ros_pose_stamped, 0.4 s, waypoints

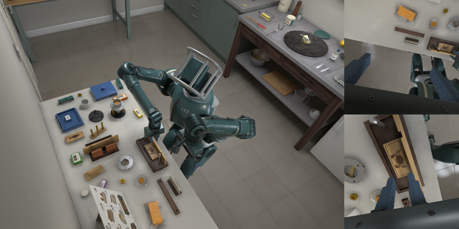R 281 18 167, 1 1 -100, -99 12 0, 24. L 326 373 550, 0 0 -100, 0 -100 0, 110. Base. Camera 715 775 1449, -38 -53 -76, -86 49 9
right_pose: {position: {x: 0.2808, y: 0.0178, z: 0.1673}, orientation: {x: -0.663, y: 0.748, z: 0.003, w: 0.006}}
right_gripper: {position: 0.0238}
left_pose: {position: {x: 0.3262, y: 0.3730, z: 0.5498}, orientation: {x: 1.000, y: 0.001, z: 0.000, w: 0.000}}
left_gripper: {position: 0.1100}
base: {forward: 0.0000, left: 0.0000, turn_left: 0.000}

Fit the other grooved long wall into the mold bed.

right_pose: {position: {x: 0.3441, y: -0.0242, z: 0.1797}, orientation: {x: -0.542, y: 0.840, z: 0.002, w: 0.003}}
left_pose: {position: {x: 0.3264, y: 0.3728, z: 0.5498}, orientation: {x: 1.000, y: 0.000, z: 0.000, w: 0.000}}
base: {forward: -0.0001, left: -0.0004, turn_left: 0.000}
